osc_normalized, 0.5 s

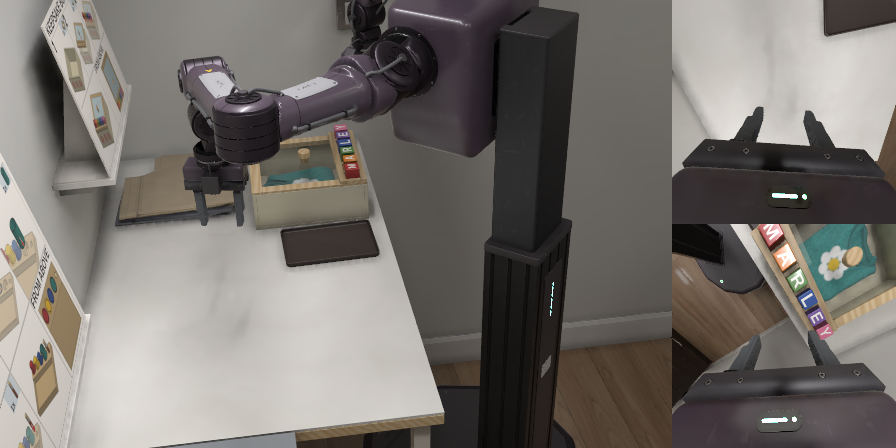R 374 -184 217, 0 0 -100, 97 24 0, 68. L 352 359 197, 0 0 -100, -88 -47 0, 58. Base. Camera -719 1446 1096, 51 -69 -52, -82 -57 -5

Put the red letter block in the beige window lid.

[0.006, -0.025, 0.002, 0.002, 0.004, -0.020, -0.28, 0.001, -0.002, 0.000, 0.000, 0.000, 0.000, -0.06, 0.000, 0.000, 0.000]
